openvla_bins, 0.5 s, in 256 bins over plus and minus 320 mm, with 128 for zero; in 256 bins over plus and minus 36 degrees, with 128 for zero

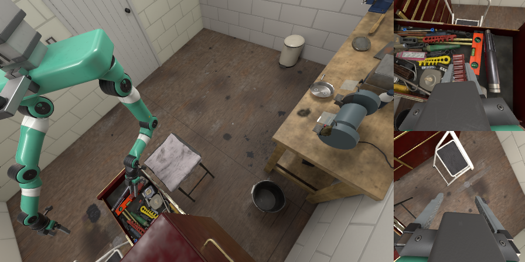R -798 598 959, 8 74 67, -99 12 -1, 80. L -384 381 1000, -11 89 45, -86 -31 40, 27. Base. Camera 1106, -21 -47 -86

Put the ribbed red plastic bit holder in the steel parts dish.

128 128 128 128 128 128 255 128 128 128 128 128 128 70 120 151 128
